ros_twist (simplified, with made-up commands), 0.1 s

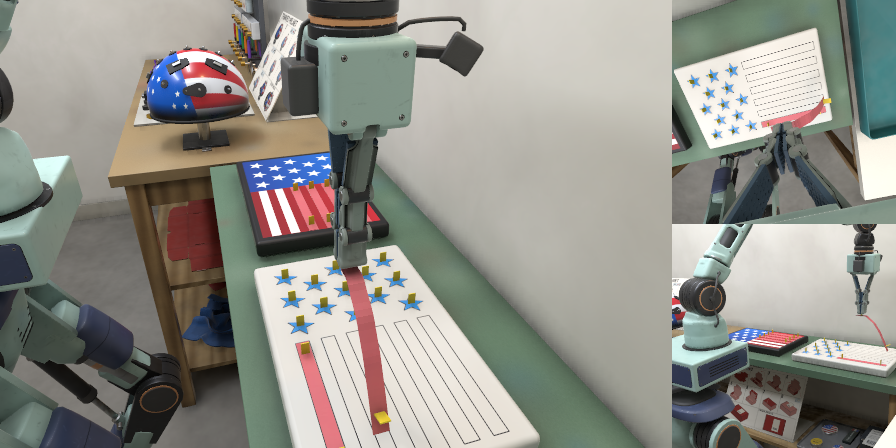R 439 -333 212, 0 1 -100, 1 -100 -1, 0. Base. Camera 331 -677 442, 23 84 -50, 96 -27 -1

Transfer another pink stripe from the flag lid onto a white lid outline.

twist: {linear: {x: -0.008, y: -0.118, z: -0.083}, angular: {x: 0.00, y: 0.00, z: 0.00}}
gripper: {position: 0.000}
cmd_vel: {linear: {x: 0.000, y: 0.000}, angular: {z: 0.00}}
